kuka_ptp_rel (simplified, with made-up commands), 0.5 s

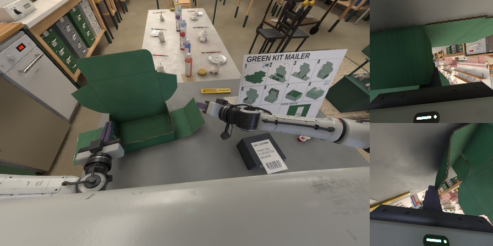R joints 54 54 -86 118 4 -34 108, 529 -98 67, 72 49 -49, -16 81 57, 0. L joints 59 60 -121 133 -37 -94 119, 439 283 74, 95 18 -26, -20 98 -2, 2. Torso joints 358. Base. Head -5 57. Camera 138 -7 513, 54 -5 -84, -9 -100 0

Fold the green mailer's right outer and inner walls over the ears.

R: PTP_REL {A1 -2.09, A2 -4.26, A3 0.89, A4 -0.63, A5 -1.79, A6 -3.53, A7 0.36}
R: GRIP(0.5)
L: PTP_REL {A1 -0.15, A2 -0.97, A3 0.31, A4 -0.35, A5 0.60, A6 -1.13, A7 -1.28}
L: GRIP(0.0)
